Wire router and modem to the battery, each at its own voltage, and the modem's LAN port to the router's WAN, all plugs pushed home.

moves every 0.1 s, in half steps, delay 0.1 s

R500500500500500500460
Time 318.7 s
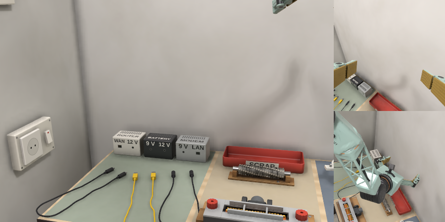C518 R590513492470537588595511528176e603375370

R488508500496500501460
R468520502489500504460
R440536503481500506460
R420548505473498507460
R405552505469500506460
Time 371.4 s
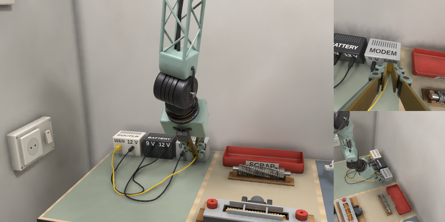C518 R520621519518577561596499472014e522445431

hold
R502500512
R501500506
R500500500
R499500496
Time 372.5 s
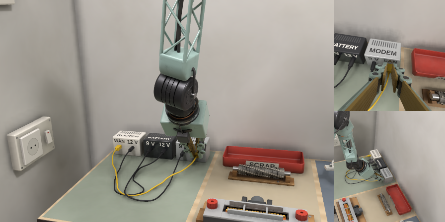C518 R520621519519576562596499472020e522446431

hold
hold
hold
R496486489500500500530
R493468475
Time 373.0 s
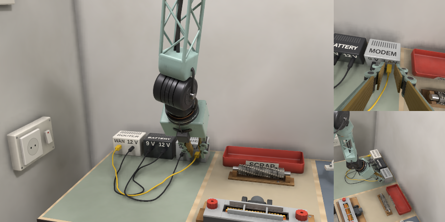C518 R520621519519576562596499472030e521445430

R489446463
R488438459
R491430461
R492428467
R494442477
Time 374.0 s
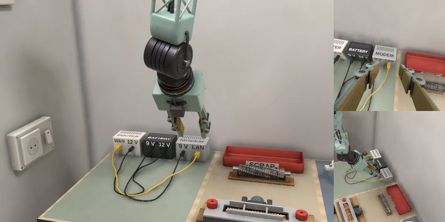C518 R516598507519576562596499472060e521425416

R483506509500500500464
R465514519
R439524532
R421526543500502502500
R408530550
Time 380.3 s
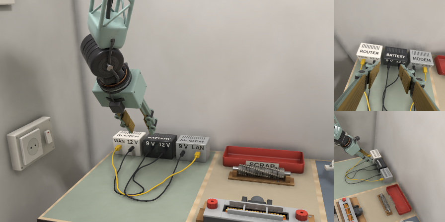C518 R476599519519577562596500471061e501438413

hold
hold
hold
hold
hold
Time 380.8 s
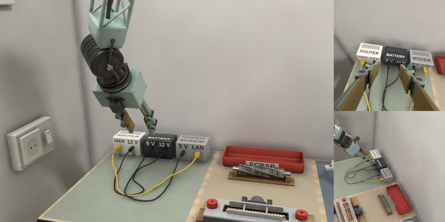C518 R476599519519577562596500471061e501438413

hold
hold
hold
hold
hold
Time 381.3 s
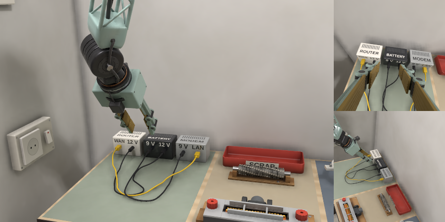C518 R476599519519577562596500471061e501438413

done
